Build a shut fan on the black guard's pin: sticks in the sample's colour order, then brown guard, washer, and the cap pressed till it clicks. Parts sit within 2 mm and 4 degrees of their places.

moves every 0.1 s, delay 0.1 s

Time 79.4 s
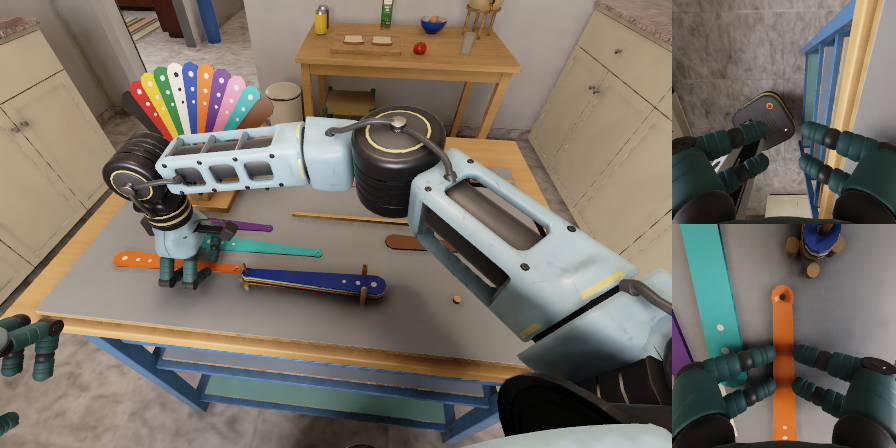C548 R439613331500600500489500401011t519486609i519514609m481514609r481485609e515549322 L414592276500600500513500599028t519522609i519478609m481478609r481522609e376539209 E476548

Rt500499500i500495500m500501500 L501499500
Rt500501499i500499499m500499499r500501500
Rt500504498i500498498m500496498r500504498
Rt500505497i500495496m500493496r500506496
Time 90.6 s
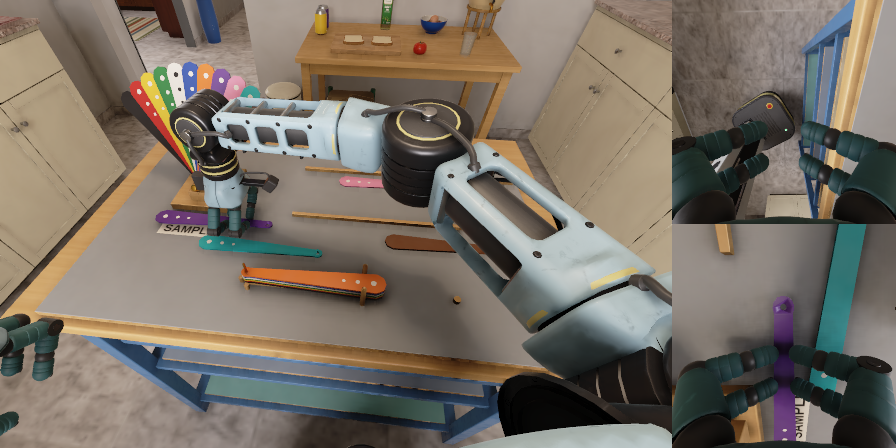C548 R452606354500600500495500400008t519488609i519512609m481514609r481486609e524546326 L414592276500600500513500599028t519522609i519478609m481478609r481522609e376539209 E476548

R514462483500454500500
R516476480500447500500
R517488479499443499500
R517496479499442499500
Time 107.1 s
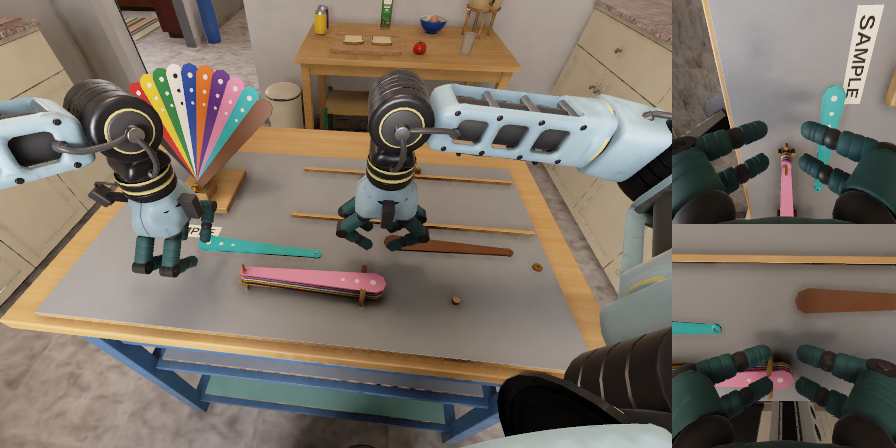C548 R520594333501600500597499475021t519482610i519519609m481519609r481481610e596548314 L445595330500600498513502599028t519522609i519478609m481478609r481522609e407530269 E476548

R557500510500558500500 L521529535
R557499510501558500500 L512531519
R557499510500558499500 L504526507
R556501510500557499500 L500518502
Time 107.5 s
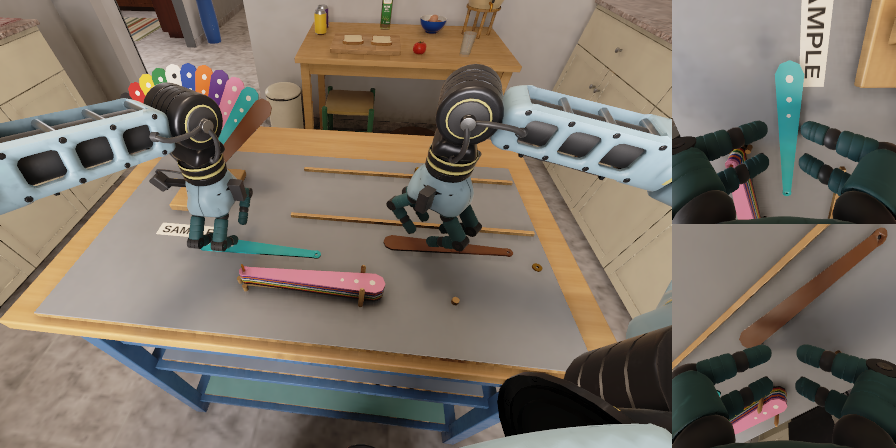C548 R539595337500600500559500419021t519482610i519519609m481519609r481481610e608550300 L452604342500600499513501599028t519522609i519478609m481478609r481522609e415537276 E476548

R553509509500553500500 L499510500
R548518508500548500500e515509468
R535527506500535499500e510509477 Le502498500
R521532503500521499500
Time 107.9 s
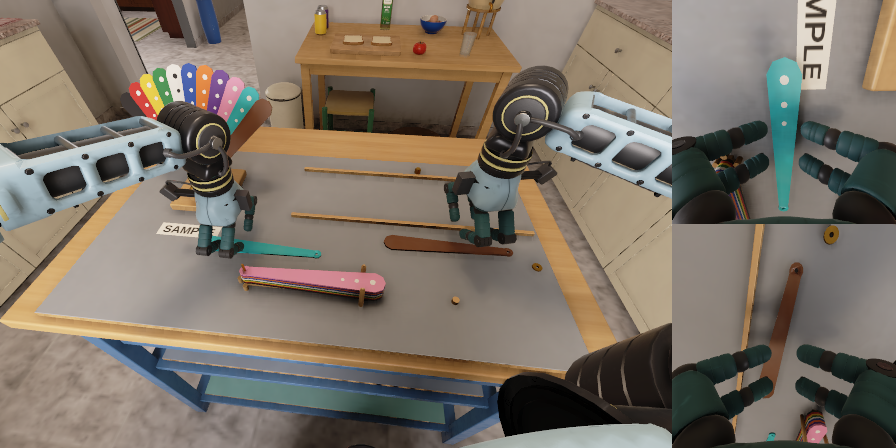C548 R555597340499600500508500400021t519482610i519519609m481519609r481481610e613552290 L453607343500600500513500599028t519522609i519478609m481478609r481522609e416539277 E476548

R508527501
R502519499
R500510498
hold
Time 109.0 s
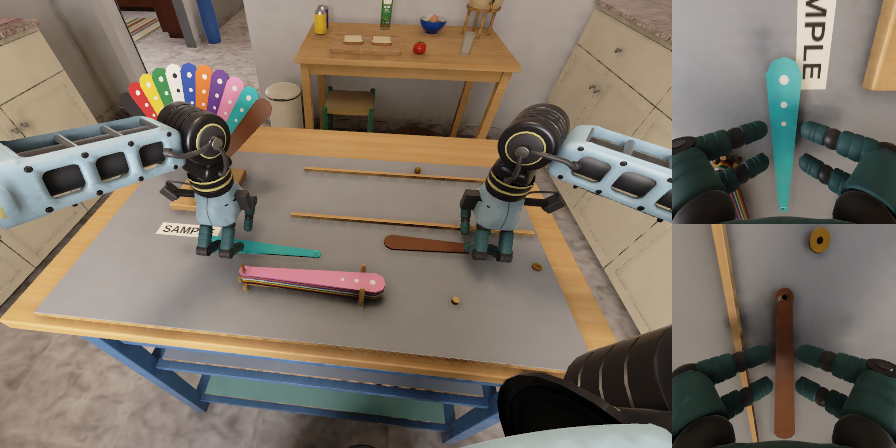C548 R560608341500600500490500401021t519482610i519519609m481519609r481481610e615554287 L452607343500600500513500599028t519522609i519478609m481478609r481522609e416538276 E476548

hold
L499499498
L499499498
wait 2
L499502499
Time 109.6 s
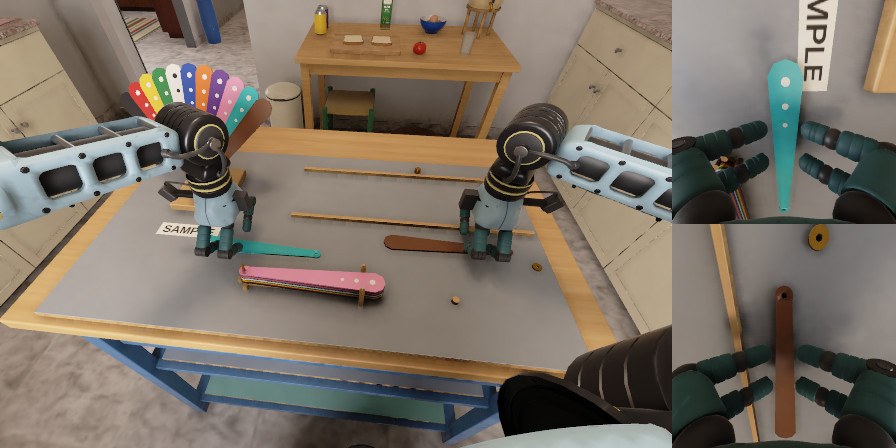C548 R560608341500600500489500401021t519482610i519519609m481519609r481481610e615554287 L452608342500600500513500599028t519522609i519478609m481478609r481522609e416538276 E476548

L500505499
L500510499
L500513498
L499512498
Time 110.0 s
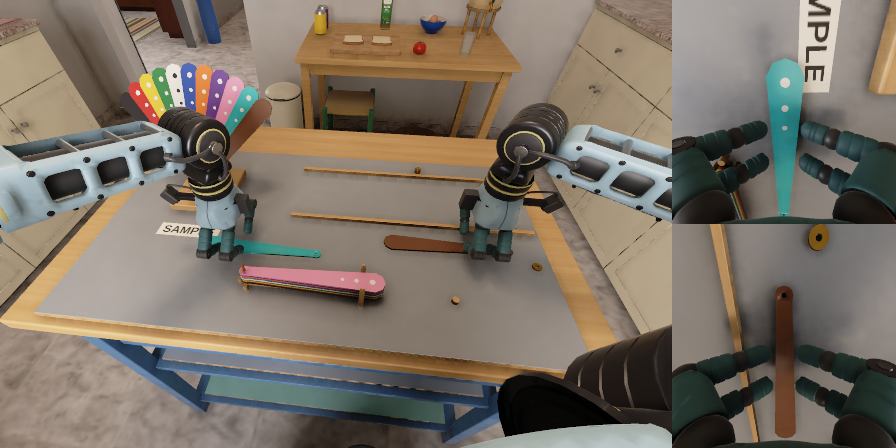C548 R560608341500600500489500401021t519482610i519519609m481519609r481481610e615554287 L452610342500600500513500599028t519522609i519478609m481478609r481522609e416538276 E476548

L499509498t500496500i500505500m500505500r500495500
L499505499
L500502499t500496500m500505500
Lt500496500i500505500m500505500r500495500
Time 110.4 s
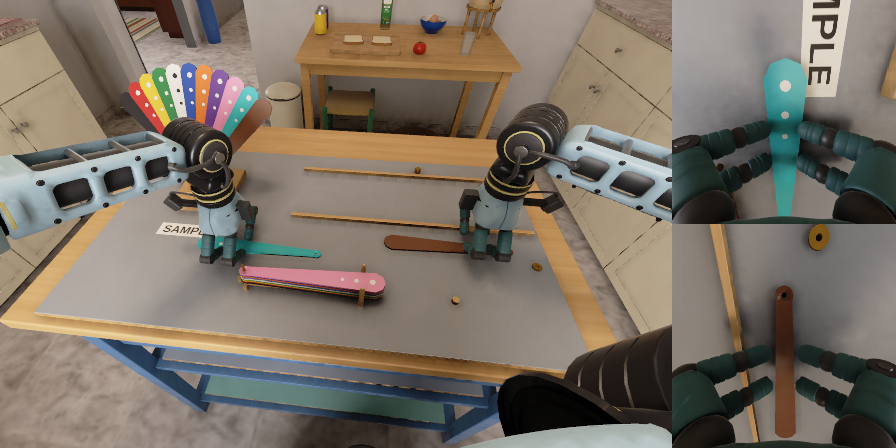C548 R560608341500600500489500401021t519482610i519519609m481519609r481481610e615554287 L452613342500600500513500599021t519519608i519482609m481482609r481519609e416540277 E476548

Lt500496500i500499500m500505500r500495500
Lt500500501m500505500
R499499499 Lt500500499i500501499m500501499r500499499
Lt500498498i500505498m500504497r500497497
Lt500496497i500507497m500506496r500494496
Li500507496m500507496r500493496
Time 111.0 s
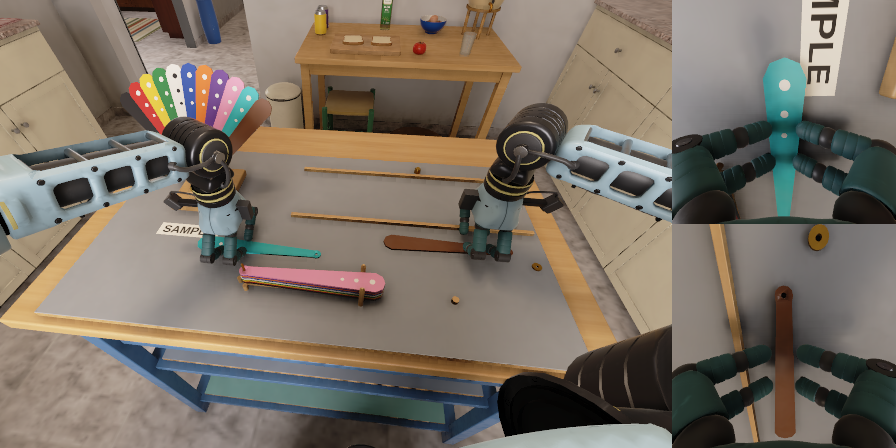C548 R560608341500600500489500401021t519482610i519519609m481519609r481481610e615554287 L452613343500600500513500599019t519518609i519483608m481484609r481516609e416540277 E476548

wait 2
L499494498
L500485498500501501500
L504468497500509501500
L510457494500519500500
L518455490500534500500
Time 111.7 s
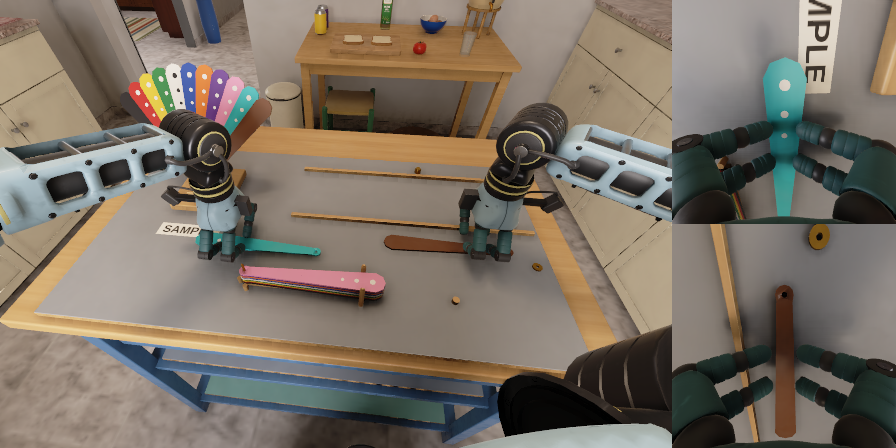C548 R560608341500600500489500401021t519482610i519519609m481519609r481481610e615554287 L452608342500600500515500599019t519518609i519483608m481484609r481516609e416538276 E476548

L524462486500546500500
L527476485500553500500
L529488484500556500500
L529496484499557500500
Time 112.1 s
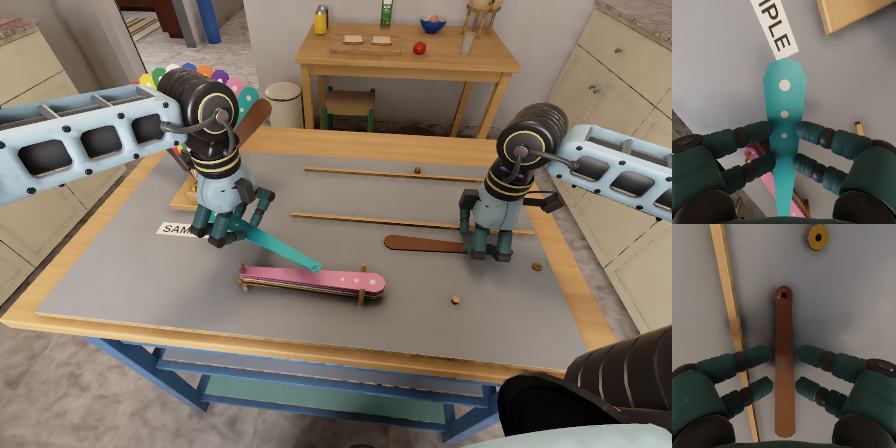C548 R560608341500600500489500401021t519482610i519519609m481519609r481481610e615554287 L459595339499600500559500581019t519518609i519483608m481484609r481516609e417533275 E476548

L529499484499557500500
L529500484499557500500
L529500484500557499500
L529500483500558499500e510502504
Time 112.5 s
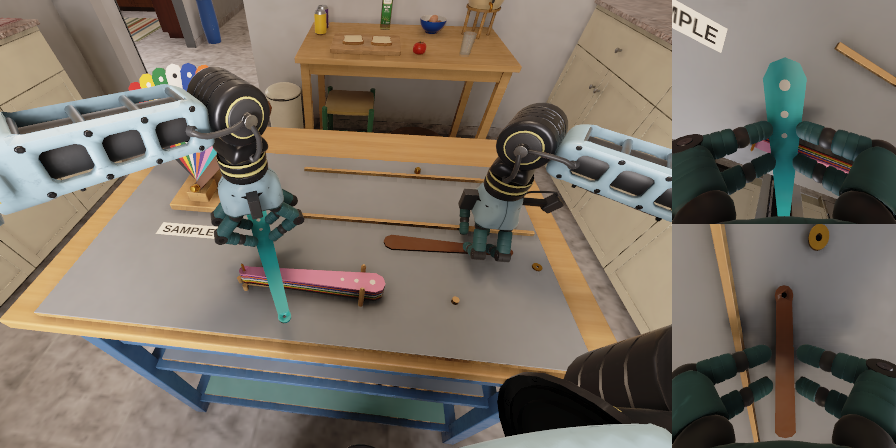C548 R560608341500600500489500401021t519482610i519519609m481519609r481481610e614554287 L471594333499600500598501519019t519518609i519483608m481484609r481516609e420534277 E476548

L529499484500558499500
L529499484500557500500
L529500484499557500500
L529500484499557500500
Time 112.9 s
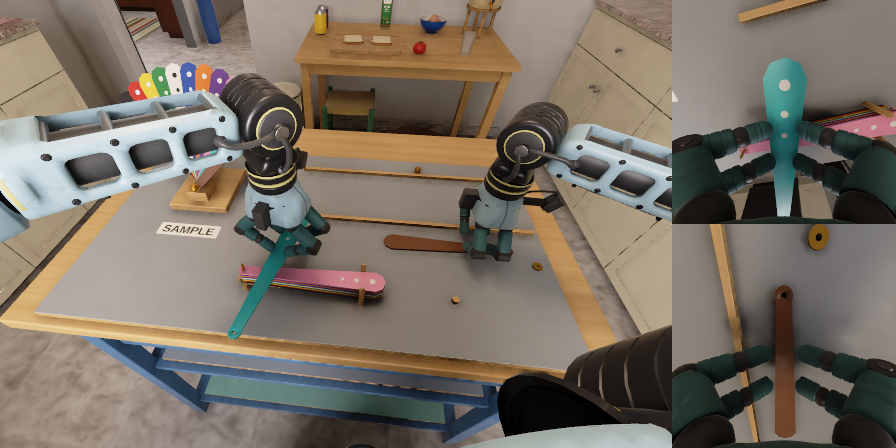C548 R560607341500600500489500401021t519482610i519519609m481519609r481481610e614554287 L481594328499600500588501453019t519518609i519483608m481484609r481516609e424534278 E476548

L529500484499557500500
L529499484500557500500
L528500484500556500500
L526501485500551499500
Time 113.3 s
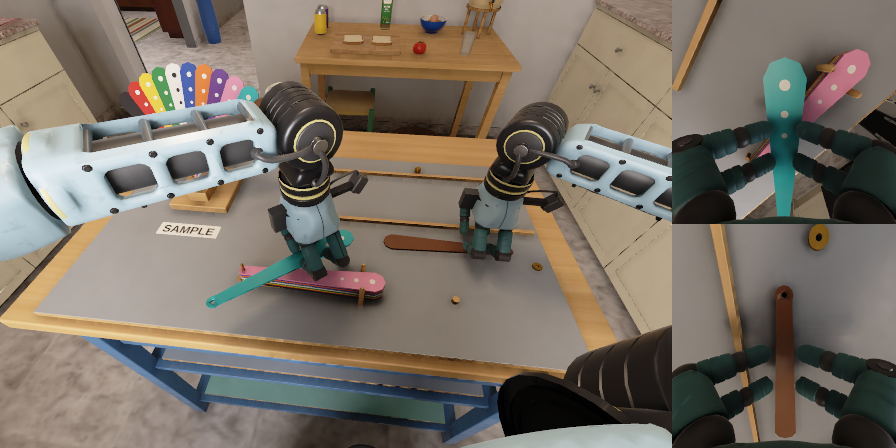C548 R560607341500600500489500401021t519482610i519519609m481519609r481481610e614553287 L490594324499600500547501412019t519518609i519483608m481484609r481516609e427536280 E476548

L522503488500544499500
L515506491500530499500
L507509494
L502509497500506500500
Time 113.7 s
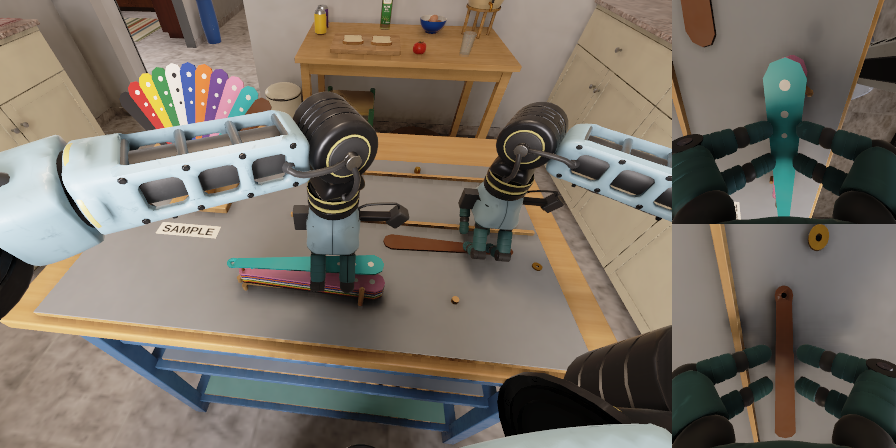C548 R560607341500600500489500401021t519482610i519519609m481519609r481481610e614554287 L498596320500600500492500400019t519518609i519483608m481484609r481516609e432539281 E476548

L500507498
L500504499
hold
hold
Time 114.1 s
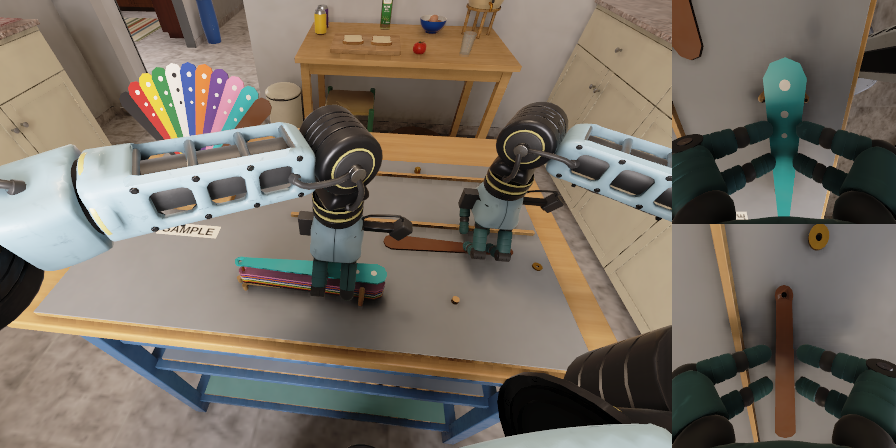C548 R560607341500600500489500401021t519482610i519519609m481519609r481481610e614554287 L499598319499600500489500401019t519518609i519483608m481484609r481516609e432539281 E476548

hold
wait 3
L499501499
L499502499
L499504499
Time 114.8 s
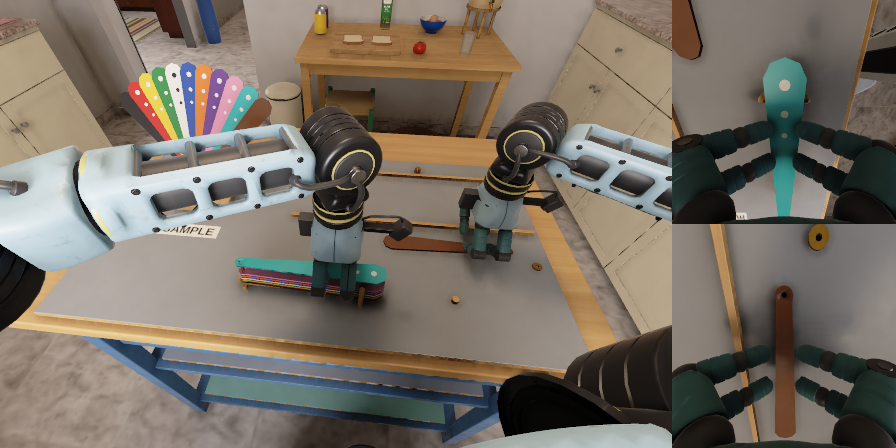C548 R560607341500600500489500401021t519482610i519519609m481519609r481481610e614554287 L498599320499600500489500401019t519518609i519483608m481484609r481516609e432540282 E476548

L499505499
L499505499
L499504499
Lt500496498i500508495r500494497
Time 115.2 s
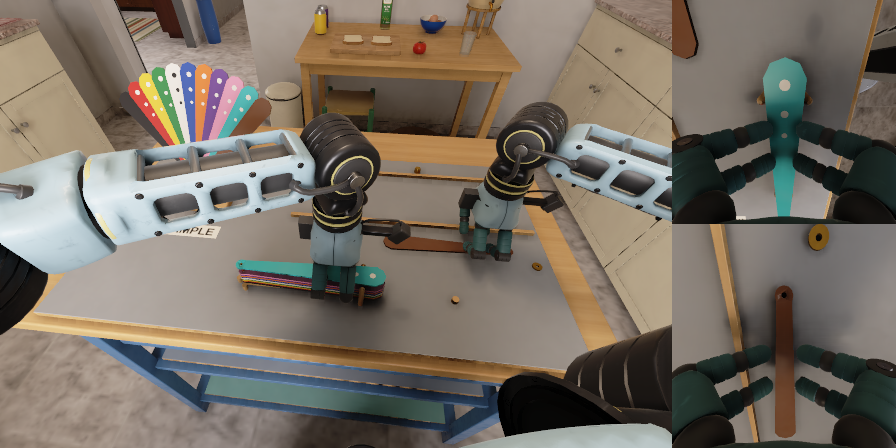C548 R560607341500600500489500401021t519482610i519519609m481519609r481481610e614553287 L498600320499600500489500401019t519518609i519483608m481484609r481516609e432540282 E476548

hold
hold
L500502498
L500505498
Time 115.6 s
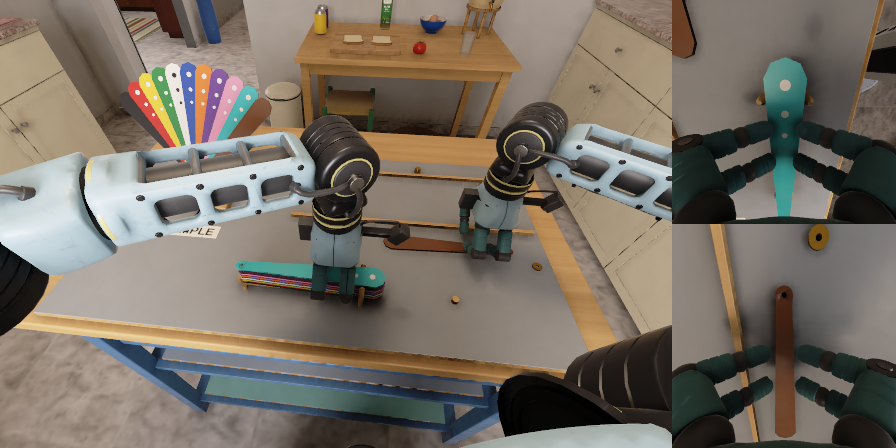C548 R560607341500600500489500401021t519482610i519519609m481519609r481481610e614554287 L498601320499600500489500401019t519518609i519483608m481485609r481517609e432541282 E476548

L500508498
L499508499t500496498i500506496m500504497r500495497
L499506499t500499499i500502499m500502499r500498499
L499504499t500501500i500499500m500499500r500501500
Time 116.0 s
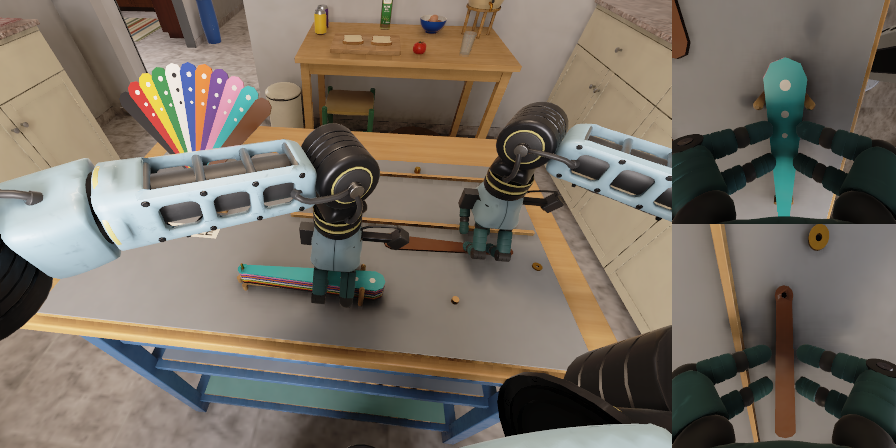C548 R560607341500600500489500401021t519482610i519519609m481519609r481481610e614553287 L498603320499600500489500401019t519518609i519483608m481485609r481517609e432542282 E476548

Lt500504500i500497500m500497500r500504500
Lt500505500i500495500m500495500r500505500
hold
Lt500501500
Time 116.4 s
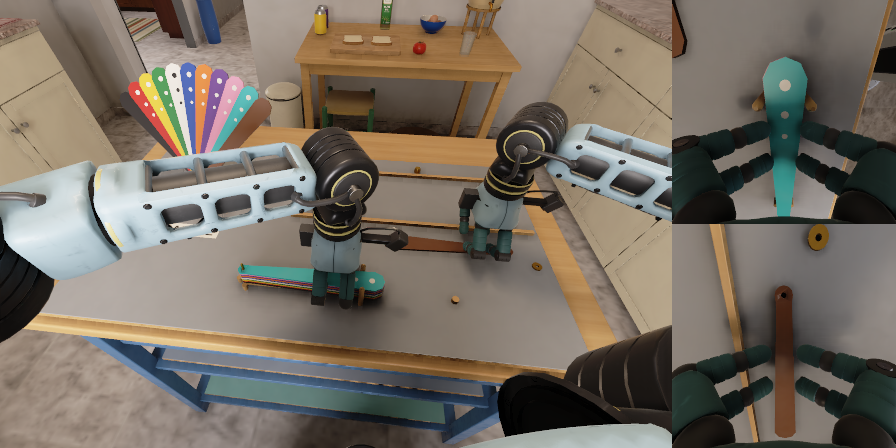C548 R560607341500600500489500401021t519482610i519519609m481519609r481481610e614554287 L498604320499600500489500401026t519522609i519480608m481481609r481520609e432542282 E476548

Lm500497500r500502500
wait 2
R500501498 L490491494
R500504498 L479483488
R500509497 L461474478e459482487
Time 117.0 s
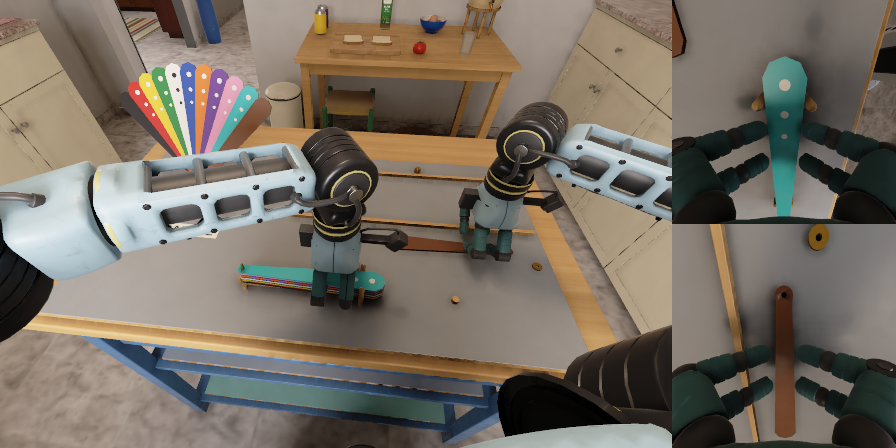C548 R560608341500600500489500401021t519482610i519519609m481519609r481481610e614554287 L497603319499600500489500401028t519522609i519478608m481478609r481522609e429541281 E476548

R499512498 L447470470e446480479
R499512498 L436475465e437484471
R499509499t500506500i500495500m500495500r500506500 L432485463e434492464
Rr500506500 L430493462e437499459
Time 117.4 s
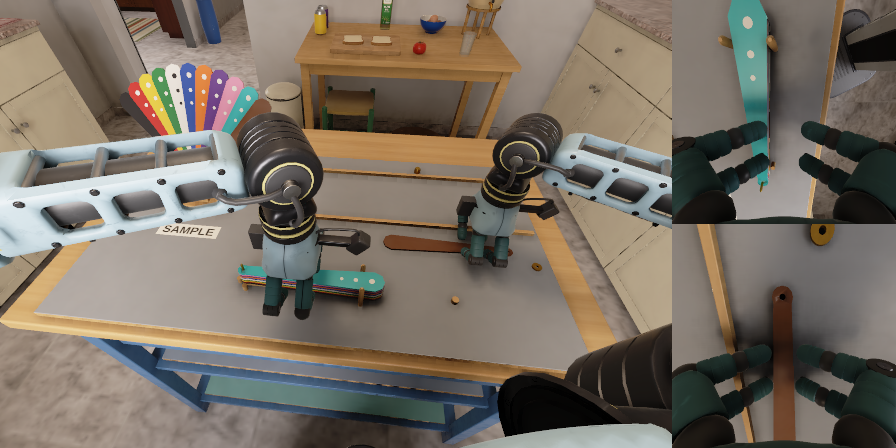C548 R560612341500600500489500401021t519482610i519519609m481519609r481481610e614554287 L479594310500600501489501401028t519522609i519478608m481478609r481523609e408536272 E476548

R500502499t500506500i500495500m500495500r500506500 L430496461e440501452
Rt500502500i500495500m500499500r500500499 L430496461e444503446
Rt500500499i500497500m500500499 L431497461e448505439
Rt500502498i500498498m500497498r500504497 L431497462
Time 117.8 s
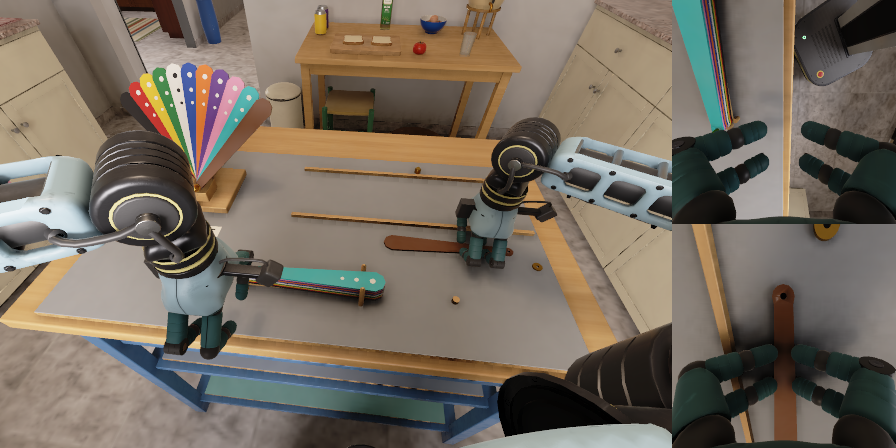C548 R560612341499600500489500401010t519487610i519513609m481515610r481485610e615554287 L456593297500600502489502401028t519522609i519478608m481478609r481523609e388536254 E476548

Rt500504497i500497497m500495497r500506497 L434498463
L445498469
Ri500497498 L460499477
Ri500496497m500495497r500506497 L477499487
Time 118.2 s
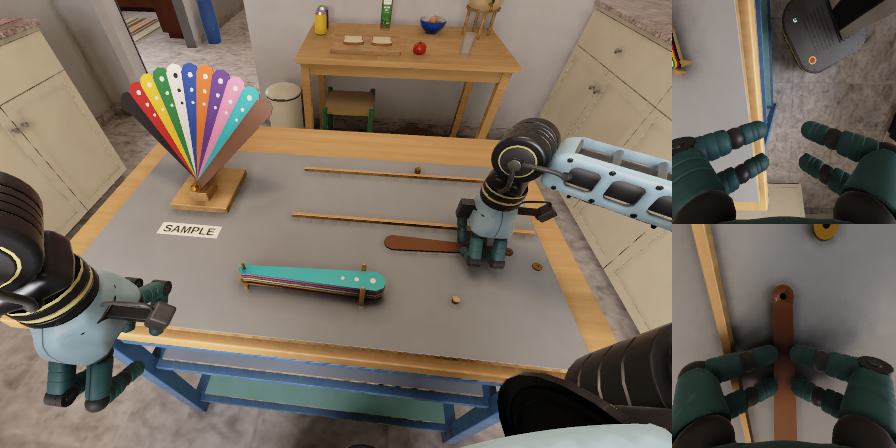C548 R560612341499600500489500401009t519488609i519513608m481514608r481486609e615554287 L435592286500600501489501401028t519522609i519478608m481478609r481523609e378540233 E476548

Rt500504498i500495497m500494497
Rr500507496
L500499499499500500500
hold
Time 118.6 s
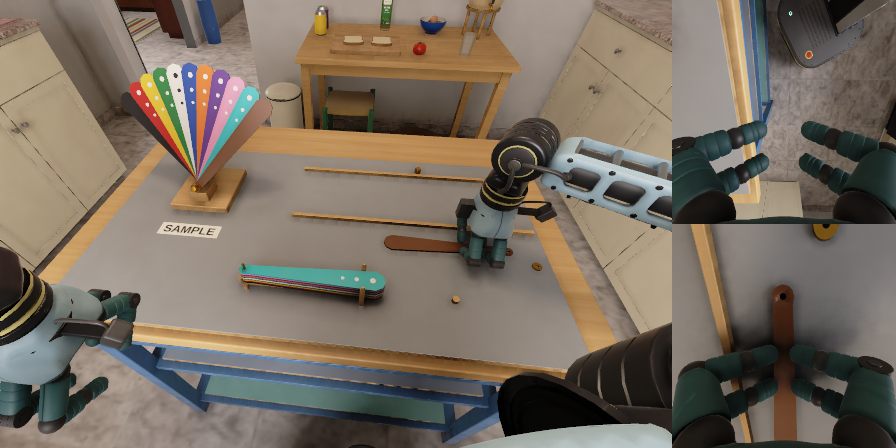C548 R560612341499600500489500401009t519488609i519513608m481514609r481486609e615554287 L431592284500600500489500401028t519522609i519478608m481478609r481523609e377541231 E476548

hold
L500500499
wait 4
R500494498
R498484498500498499500 L500500500
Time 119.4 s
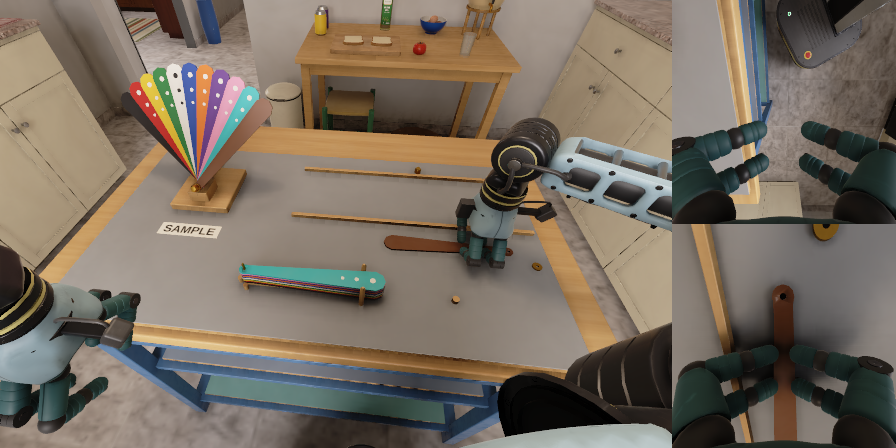C548 R560612341500600500489500401009t519488609i519513608m481514609r481486609e615554287 L431592284500600500489500401028t519522609i519478608m481478609r481523609e377541231 E476548

R491469497500491499500
R482457495500480500500
R468456492500466500500i500494496m500493495
R457462489500454500500
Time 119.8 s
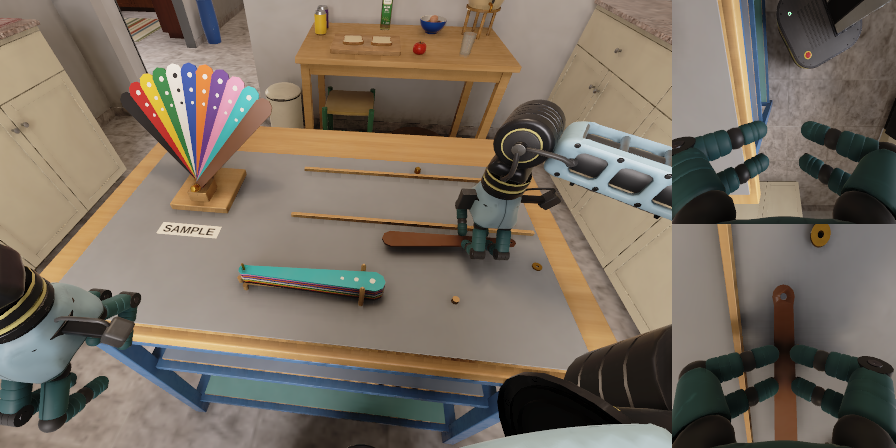C548 R558604340500600500498500400009t519488609i519513609m481515609r481487609e614553289 L431592284500600500489500401028t519522609i519478608m481478609r481523609e377541231 E476548

R450475487500447500500
R448487487500444500500
R448496487500443500500
R448499486500442500500e471490537
